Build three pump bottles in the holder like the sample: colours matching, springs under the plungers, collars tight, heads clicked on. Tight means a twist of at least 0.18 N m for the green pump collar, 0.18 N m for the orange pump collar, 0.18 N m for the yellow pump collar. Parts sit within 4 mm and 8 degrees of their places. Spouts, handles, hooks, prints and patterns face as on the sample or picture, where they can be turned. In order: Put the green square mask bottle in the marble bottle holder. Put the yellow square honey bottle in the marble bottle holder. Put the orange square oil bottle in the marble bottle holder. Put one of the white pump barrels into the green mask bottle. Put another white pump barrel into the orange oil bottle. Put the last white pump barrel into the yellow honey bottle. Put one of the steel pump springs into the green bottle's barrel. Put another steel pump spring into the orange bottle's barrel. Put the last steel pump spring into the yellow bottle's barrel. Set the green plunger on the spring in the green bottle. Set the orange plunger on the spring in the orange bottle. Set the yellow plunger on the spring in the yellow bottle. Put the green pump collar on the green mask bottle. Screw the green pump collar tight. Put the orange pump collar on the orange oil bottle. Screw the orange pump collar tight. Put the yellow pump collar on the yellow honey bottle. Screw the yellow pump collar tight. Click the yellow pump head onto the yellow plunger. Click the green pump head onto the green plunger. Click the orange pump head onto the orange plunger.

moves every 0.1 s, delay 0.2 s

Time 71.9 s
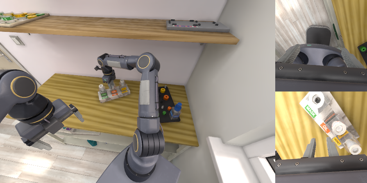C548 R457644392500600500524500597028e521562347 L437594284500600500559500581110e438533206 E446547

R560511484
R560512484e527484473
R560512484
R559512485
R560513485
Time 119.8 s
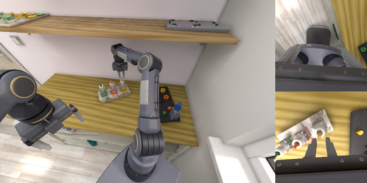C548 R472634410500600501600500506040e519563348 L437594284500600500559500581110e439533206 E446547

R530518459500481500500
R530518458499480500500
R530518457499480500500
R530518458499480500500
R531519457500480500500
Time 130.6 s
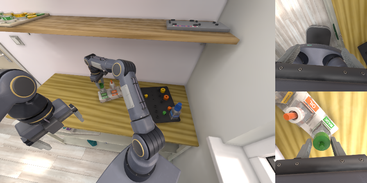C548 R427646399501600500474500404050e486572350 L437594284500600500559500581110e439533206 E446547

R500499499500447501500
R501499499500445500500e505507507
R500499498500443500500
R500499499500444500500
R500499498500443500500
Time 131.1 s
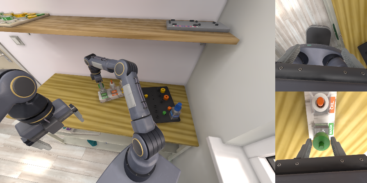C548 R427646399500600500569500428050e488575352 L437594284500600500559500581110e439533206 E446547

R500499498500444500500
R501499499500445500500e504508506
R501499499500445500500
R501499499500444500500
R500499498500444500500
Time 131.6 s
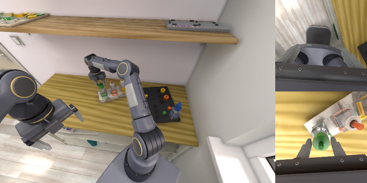C548 R427646399500600500597500524050e490577354 L437594284500600500559500581110e439533206 E446547

R500499498500444500500
R500499498500444500500e502509506
R500499499500444500500
R501499499500444500500
R500499499500444500500
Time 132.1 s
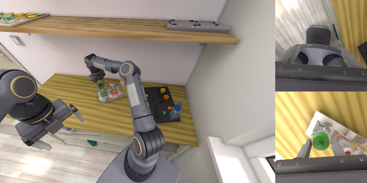C548 R427646399500600500538500592050e492580357 L437594284500600500559500581110e439533206 E446547

R500499498500445500500
R501499499500445500500e502508504
R501499498500443500500
R500499499500443500500
R500498499500444500500
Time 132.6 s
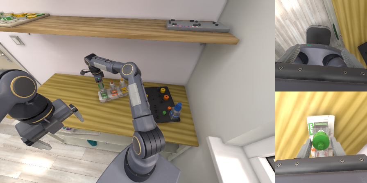C548 R427646399500600500431500573050e493583358 L437594284500600500559500581110e439533206 E446547

R500499498500445501500e502507504
R500499498500449501500
R500499499500468500500
R500499499500487500500
R500499498500498500500
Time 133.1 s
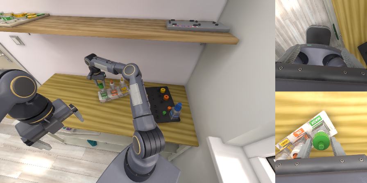C548 R426646399500600499400500501050e494586359 L437594284500600500559500581110e439533206 E446547

R501499498500501500488
hold
hold
hold
hold
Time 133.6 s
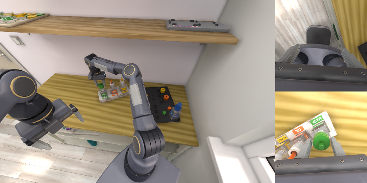C548 R427646399500600499400500501048e494586359 L437594284500600500559500581110e439533206 E446547

hold
hold
R500499499500500500495
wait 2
R500499498501522500500
R500499499501545500500
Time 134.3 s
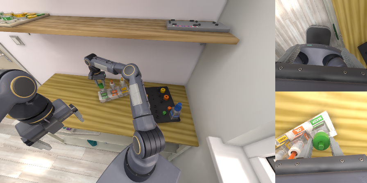C548 R427646399500600499400500501042e494586359 L437594284500600500559500581110e439533206 E446547

R500499499501554500500e498497499
R500499499500556500500
R501499499500556500500
R501499499501555500500
R500499499501556499500e497496496
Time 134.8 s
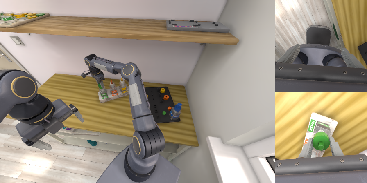C548 R427647399500600499450501587042e493583358 L437594284500600500559500581110e439533206 E446547

R500499499501557499500
R500499499501556500500
R501499499501556500500e498496498
R501499499500556500500
R500499499500556500500
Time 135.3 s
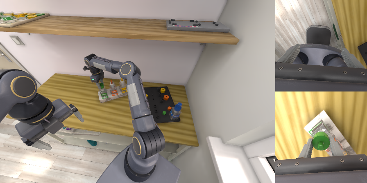C548 R427646399500600499542500591042e492580357 L437594284500600500559500581110e439533206 E446547

R500499499501557499500
R500499499501555499500
R501499499500555499500e497497496
R501499499500555499500
R501499499500555499500
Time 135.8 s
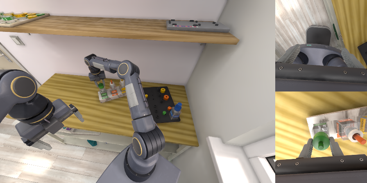C548 R426647399500600499600500510042e490577354 L437594284500600500559500581110e439533206 E446547

R501499499501556499500e495497497
R501499498501556499500
R501499498500556499500
R501499498500555500500
R501499498500555499500
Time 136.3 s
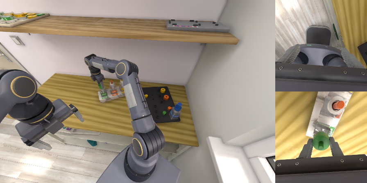C548 R427647399500600499550499414042e488575352 L437594284500600500559500581110e439533206 E446547

R501499498500556499500e495498497
R500499498500552500510
R500499499500533500507
hold
hold
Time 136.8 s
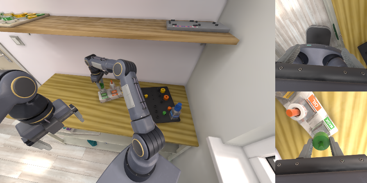C548 R427647399500600499472499404051e486573350 L437594284500600500559500581110e439533206 E446547

R500499498500496500500
R501499498500477500500
R501499499500457500500
R500499499500447501500
R500499499500444501500e505507506
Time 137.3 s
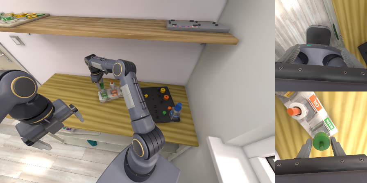C548 R427647399500600499514499401049e486573351 L437594284500600500559500581110e439533206 E446547

R500499498500443500500
R501499499500443500500
R500499498500444500500
R500499498500444500500e504508506
R501499499500445500500
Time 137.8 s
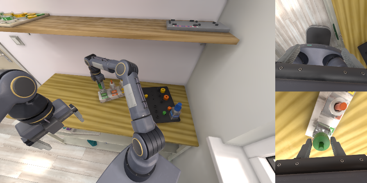C548 R426647399501600500593499463049e489576353 L437594284500600500559500581110e439533206 E446547

R501499500500445501500
R500499499500444500500
R500499498500443500500
R500499498500443500500e503508505
R500499498500445500500
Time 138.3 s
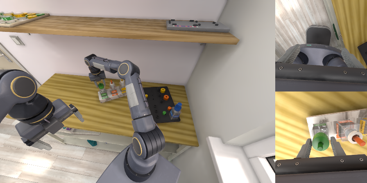C548 R427647399500600500578500562049e491578355 L437594284500600500559500581110e439533206 E446547

R501499499500445500500
R500498498500443500500
R500499498500445500500
R500499499500445500500e502509505
R501499499500443500500
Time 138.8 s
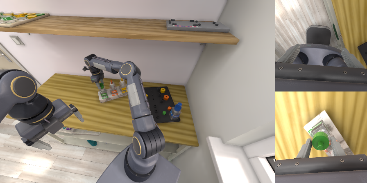C548 R426647399500600500498500600049e492581357 L437594284500600500559500581110e439533206 E446547

R501499499500445500500
R500499498500445501500
R500499498500445501500
R500499499500445500500e501509503
R500499499500448500500
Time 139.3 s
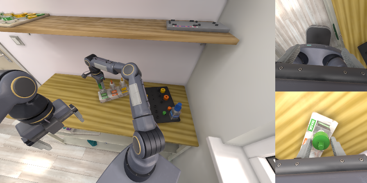C548 R427647399500600500412500548049e494584359 L437594284500600500559500581110e439533206 E446547

R501499498500468500500
hold
hold
R500499499500500500488
hold
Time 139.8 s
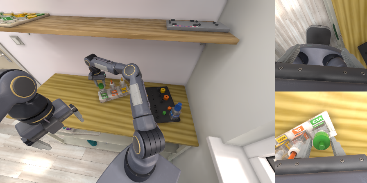C548 R427647399500600500400500500049e495586360 L437594284500600500559500581110e439533206 E446547

hold
hold
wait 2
R500499499500523500500
R500499499500546500500
R500499498500555500500e498496498
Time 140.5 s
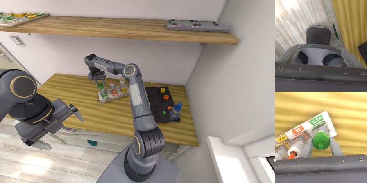C548 R427647399500600499400500504042e494586359 L437594284500600500559500581110e439533206 E446547

R500499498501556500500
R500499499501555500500
R500499499500556500500e497497498
R500499499500557500500
R500499499501556499500
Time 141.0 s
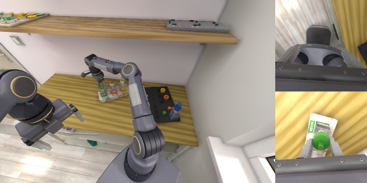C548 R427647399500600499461501592042e493583358 L437594284500600500559500581110e439533206 E446547

R500499499501556499500e497496497
R500499499501556500500
R501499499501557500500
R501499499500555500500
R501499499500555499500e496498497
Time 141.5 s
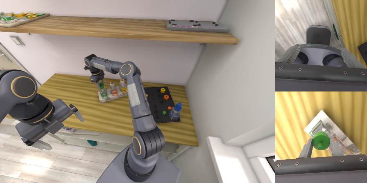C548 R427647399500600499551500586042e492580356 L437594284500600500559500581110e439533206 E446547

R501499499500556499500
R501499499501555499500
R501499499501556499500
R501499499501556499500
R501499499500556499500e496498497
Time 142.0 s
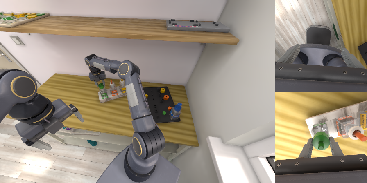C548 R427647399500600499599500489042e490577354 L437594284500600500559500581110e439533206 E446547

R501500499500555499500
R501500498500556499500
R501500498500556499500
R501500498500557499500
R501500498500556500500e495497497
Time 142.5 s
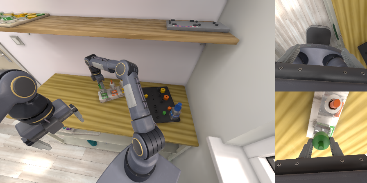C548 R427647399500600499550499413042e487574352 L437594284500600500559500581110e439533206 E446547

R500499498500551500510
R500499499500532500507
hold
hold
R501499498500500500500
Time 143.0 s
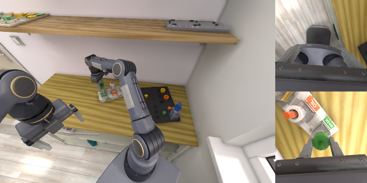C548 R427647399500600500472500404042e486572350 L437594284500600500559500581110e439533206 E446547

hold
R500499499500496500500
R500499499500477500500
R500499499500457500500e504507506
R501499498500447500500
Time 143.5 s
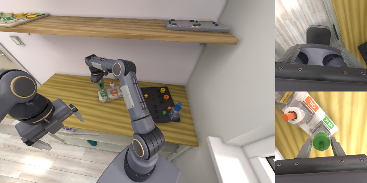C548 R427647399500600499478499403049e486573350 L437594284500600500559500581110e439533206 E446547

R501499499500445500500
R500499499500444500500
R500499499500444500500
R500499498500444500500e505508506
R501499498500443500500
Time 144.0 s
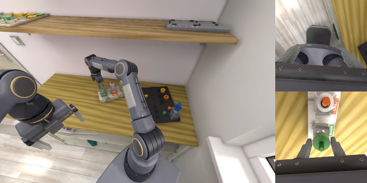C548 R427647399500600499576499435049e488575353 L437594284500600500559500581110e439533206 E446547

R501499499500444500500
R500499499499444501500
R500499499499444500500
R500499498500443500500
R500499498500444501500e504507505
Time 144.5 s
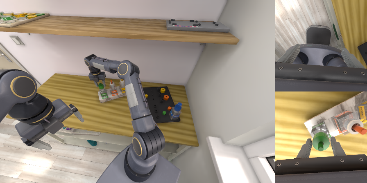C548 R427647399500600499594500534049e490579355 L437594284500600500559500581110e439533206 E446547

R501499498500444501500
R501499499500445500500
R500498499501443500500
R500499499500444500500e502508504
R501499499500445500500
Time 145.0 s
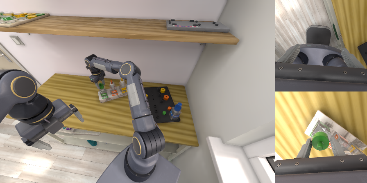C548 R427647399500600499528501596049e492581357 L437594284500600500559500581110e439533206 E446547

R500499499500444500500
R500499498500444501500
R500499498500444501500e502508504
R501499499500443500500
R500499499500445500500
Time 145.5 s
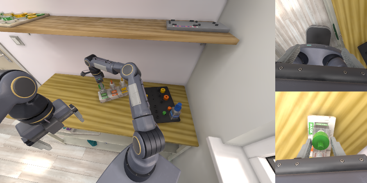C548 R427648399500600499432500573049e494584359 L437594284500600500559500581110e439533206 E446547

R500499498500448500500
R500499498500468501500
hold
R500499499500498500500
R500499498500500500489
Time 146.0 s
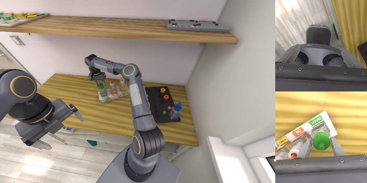C548 R427647399500600499400500501049e494586360 L437594284500600500559500581110e439533206 E446547

hold
R501498499
hold
hold
hold
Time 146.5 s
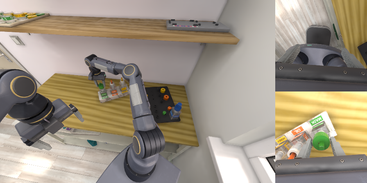C548 R427647399500600499400500501043e494586359 L437594284500600500559500581110e439533206 E446547

R500499499501500500495
hold
hold
R500499498500522500500e499502501
R500499498500544499500
R501499499500553499500
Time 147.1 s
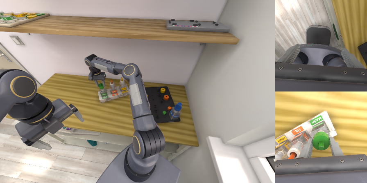C548 R427647399500600499401500514042e494586360 L437594284500600500559500581110e439533206 E446547

R501499499500555500500
R501499499501556500500e498497499
R500499498501556499500
R500499499500557499500
R500499499500556500500
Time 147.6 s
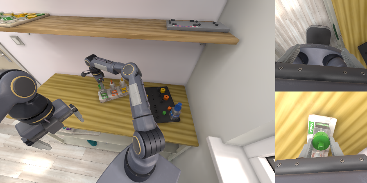C548 R426648399500600500469500595042e493583358 L437594284500600500559500581110e439533206 E446547

R501499499500556500500
R500499499501555499500e497497497
R500499499501556499500
R501499499500556500500
R501499499500556500500
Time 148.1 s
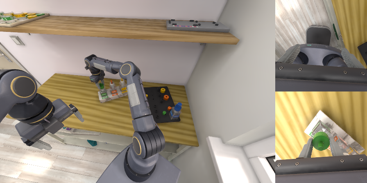C548 R426648399500600499559500581042e492581357 L437594284500600500559500581110e439533206 E446547

R500499499501556499500
R500499499501556499500e496497497
R501499499500555499500
R501499499500557500500
R501499498501555499500
